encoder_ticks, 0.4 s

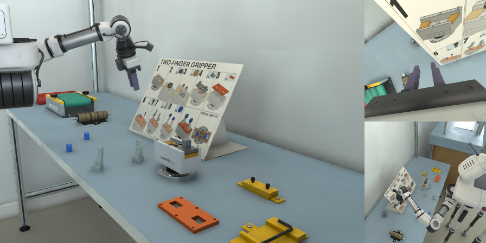R joints -84 94 71 110 -82 -96 -15, 697 265 968, 31 20 -93, -14 -96 -25, 29. Torso joints 552. Base. Camera 108 -887 1141, 56 80 -24, 82 -57 0
1092,3115,2854,3302,1117,961,1881,29,552,0,0,2048

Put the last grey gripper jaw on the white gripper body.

1112,3121,2879,3160,1144,1000,2003,29,552,0,0,2048
